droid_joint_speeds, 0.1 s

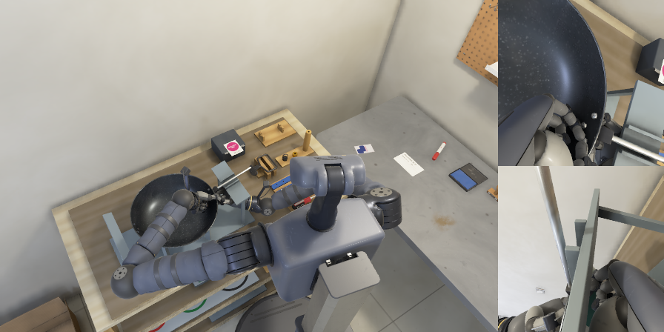R joints 57 10 -111 79 83 46 90, 447 200 178, -21 89 40, 94 30 -16, 0, tips 18 36 106, 19 54 108, 6 44 68, -10 41 60, -21 40 55. L joints 25 72 -39 127 68 -56 119, 443 200 178, 9 -86 -50, -53 -47 71, 0, tips 18 -36 105, 20 -52 107, 6 -43 68, -10 -41 61, -21 -40 55. Torso joints 729. Base. Camera -417 386 1478, 58 -22 -78, -33 -94 2

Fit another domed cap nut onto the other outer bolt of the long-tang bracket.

[0.00, 0.00, 0.00, -0.02, -0.01, 0.00, 0.03, 1.00, 0.000, 0.000, 0.000, 0.000, 0.000, 0.000, 0.000, 0.000, 0.000, 0.000, 0.000, 0.000, 0.000, 0.000, 0.000, 0.69, -0.56, -0.04, -0.37, 0.84, -1.66, 1.04, 1.00, 0.000, 0.000, 0.000, 0.000, 0.000, 0.000, 0.000, 0.000, 0.000, 0.000, 0.000, 0.000, 0.000, 0.000, 0.000, 0.000, 0.000, 0.000, 0.00]
